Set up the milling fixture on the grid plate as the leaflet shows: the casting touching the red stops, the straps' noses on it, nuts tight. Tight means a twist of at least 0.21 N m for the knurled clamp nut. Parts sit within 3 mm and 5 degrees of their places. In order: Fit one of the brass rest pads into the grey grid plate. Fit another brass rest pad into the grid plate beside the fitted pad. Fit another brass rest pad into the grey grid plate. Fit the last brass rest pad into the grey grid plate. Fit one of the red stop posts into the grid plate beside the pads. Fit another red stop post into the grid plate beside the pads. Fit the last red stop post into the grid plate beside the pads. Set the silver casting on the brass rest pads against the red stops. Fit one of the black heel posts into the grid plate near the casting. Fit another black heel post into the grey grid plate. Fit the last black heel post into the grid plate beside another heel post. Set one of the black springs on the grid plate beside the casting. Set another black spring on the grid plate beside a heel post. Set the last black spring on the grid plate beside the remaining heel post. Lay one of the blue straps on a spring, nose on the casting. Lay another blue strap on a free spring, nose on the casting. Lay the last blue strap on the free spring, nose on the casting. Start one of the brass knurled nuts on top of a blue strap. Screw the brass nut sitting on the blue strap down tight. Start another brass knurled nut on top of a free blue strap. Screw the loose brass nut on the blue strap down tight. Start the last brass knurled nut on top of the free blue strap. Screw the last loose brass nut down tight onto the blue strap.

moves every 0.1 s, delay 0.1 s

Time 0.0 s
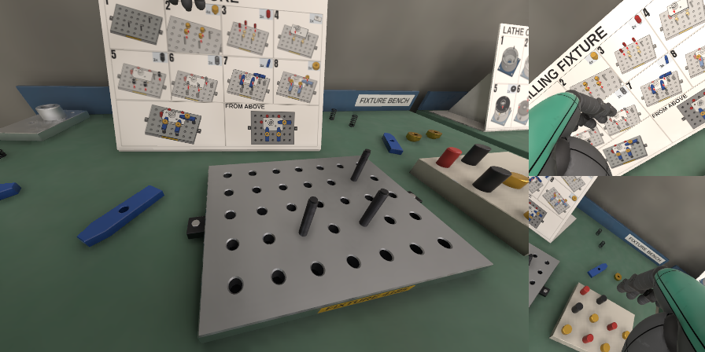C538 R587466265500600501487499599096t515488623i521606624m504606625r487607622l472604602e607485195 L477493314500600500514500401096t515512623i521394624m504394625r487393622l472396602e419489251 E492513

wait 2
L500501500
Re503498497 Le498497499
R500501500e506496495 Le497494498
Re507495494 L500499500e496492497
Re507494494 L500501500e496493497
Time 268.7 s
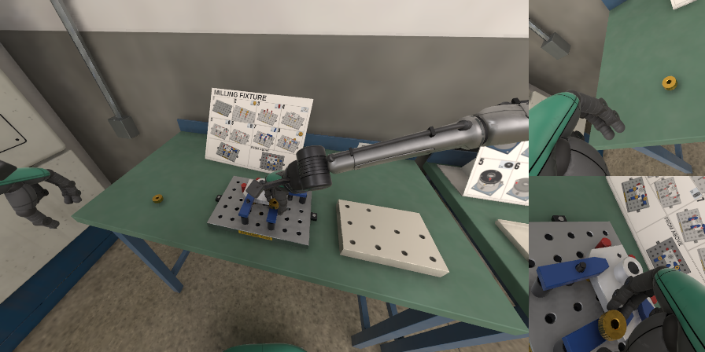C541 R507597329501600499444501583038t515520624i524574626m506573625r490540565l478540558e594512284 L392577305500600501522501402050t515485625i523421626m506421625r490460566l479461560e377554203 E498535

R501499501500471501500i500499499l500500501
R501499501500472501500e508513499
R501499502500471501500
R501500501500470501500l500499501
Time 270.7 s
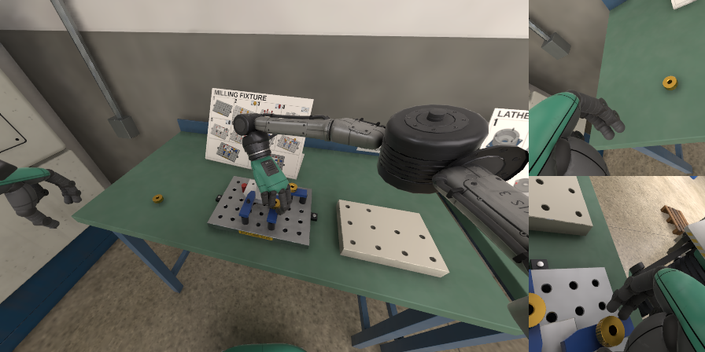C541 R507596330499600499563500422038t515520624i524573626m506573625r490540566l478539560e553533300 L392577305500600501522501402050t515485625i523421626m506421625r490460566l479461560e377554203 E498535

hold
hold
R501500500501501499500t500502500i500497500m500498500
R501500500501503500500t500505500i500493500m500495500
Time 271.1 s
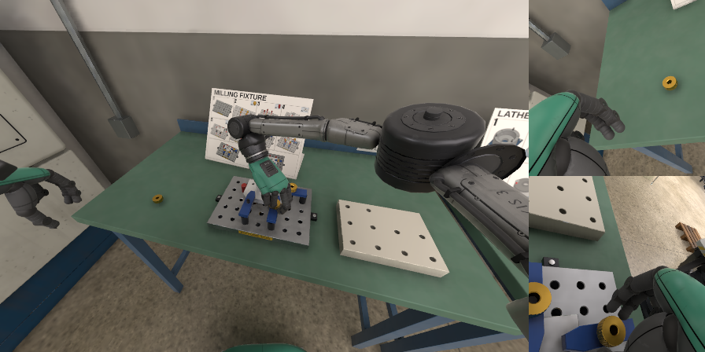C541 R507596330500600500565500424038t515520624i524573626m506573625r490540566l478539560e552533300 L392577305500600501522501402050t515485625i523421626m506421625r490460566l479461560e377554203 E498535

R501500500500504500500
R500500500500507500500t500505500i500493500m500495500
R500500500500515500500t500504500i500493500m500495500e501500501
R500500499500525500500t501500500i500498500m500499500
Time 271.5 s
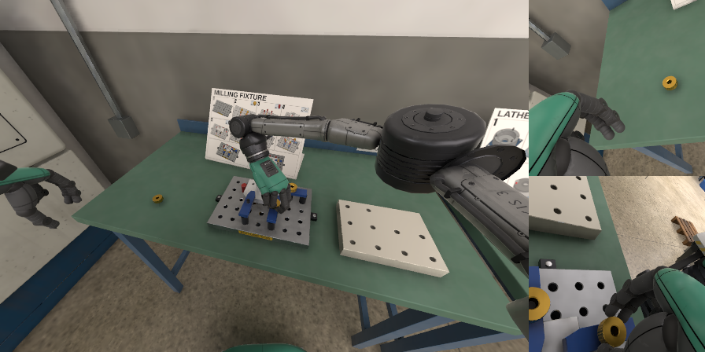C541 R507596331500600500560500420028t515525624i524567626m506569625r490540566l478539560e553534300 L392577305500600501522501402050t515485625i523421626m506421625r490460566l479461560e377554203 E498535

R500500500500538500500t501510498i499494498m500495498r500500499l501500499
R499500500500549500500t503521494i498490496m500491496r500500497l501500497e525504499
R500500500500553500500t503528490i497485494m500487494
R500500500501554500500r500500497
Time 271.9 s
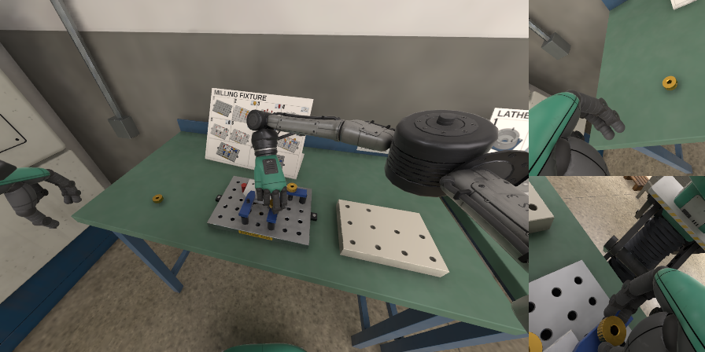C541 R507596330501600500511500401025t515527624i525565626m506567625r490540565l479539559e559535300 L392577305500600501522501402050t515485625i523421626m506421625r490460566l479461560e377554203 E498535

R499500500501555501500t503527491i497484495m499486495r500500497l501501497e550500490
R499500500500555501500
R499500500500555501500r500500497e550493481
R499500501501555500500t503527490r500500497l500500498
